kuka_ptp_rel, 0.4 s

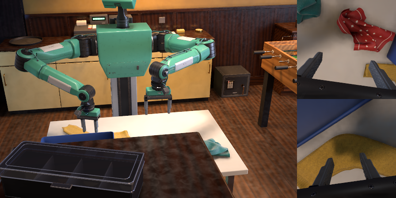R joints 97 47 -115 110 -92 69 -96, 538 -234 61, 0 1 -100, -37 -93 -1, 55. L joints 99 24 -98 80 99 -86 55, 673 95 206, 0 -3 -100, 0 -100 3, 99. Torso joints 638. Base. Camera 2131 -179 954, -90 14 -42, 16 99 -1

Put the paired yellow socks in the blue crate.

R: PTP_REL {A1 -0.06, A2 -0.28, A3 0.07, A4 0.06, A5 -0.05, A6 0.03, A7 0.36}
L: PTP_REL {A1 -0.07, A2 0.17, A3 -0.02, A4 0.07, A5 -0.06, A6 0.06, A7 -0.10}
